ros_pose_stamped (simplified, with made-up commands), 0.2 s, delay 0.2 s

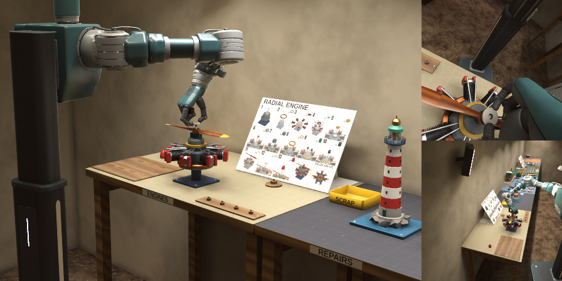R 469 -197 1005, 14 -12 -98, -90 40 -18, 12, tips 17 28 107, 18 64 108, 6 45 63, -10 43 56, -22 42 51. Base. Camera -1374 -1299 1433, 85 48 -22, 49 -87 0
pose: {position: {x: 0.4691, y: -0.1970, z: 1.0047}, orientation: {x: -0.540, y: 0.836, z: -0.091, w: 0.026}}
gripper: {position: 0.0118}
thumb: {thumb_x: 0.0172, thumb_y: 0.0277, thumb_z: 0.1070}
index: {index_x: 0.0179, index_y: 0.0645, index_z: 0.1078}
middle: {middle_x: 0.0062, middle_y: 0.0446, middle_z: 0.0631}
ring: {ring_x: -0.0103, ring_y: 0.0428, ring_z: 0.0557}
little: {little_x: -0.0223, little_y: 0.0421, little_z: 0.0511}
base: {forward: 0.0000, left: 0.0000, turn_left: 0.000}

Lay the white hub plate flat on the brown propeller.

pose: {position: {x: 0.4687, y: -0.1976, z: 1.0024}, orientation: {x: -0.540, y: 0.836, z: -0.091, w: 0.026}}
gripper: {position: 0.0000}
thumb: {thumb_x: 0.0169, thumb_y: 0.0316, thumb_z: 0.1041}
index: {index_x: 0.0187, index_y: 0.0593, index_z: 0.1062}
middle: {middle_x: 0.0063, middle_y: 0.0446, middle_z: 0.0631}
ring: {ring_x: -0.0105, ring_y: 0.0422, ring_z: 0.0562}
little: {little_x: -0.0217, little_y: 0.0416, little_z: 0.0512}
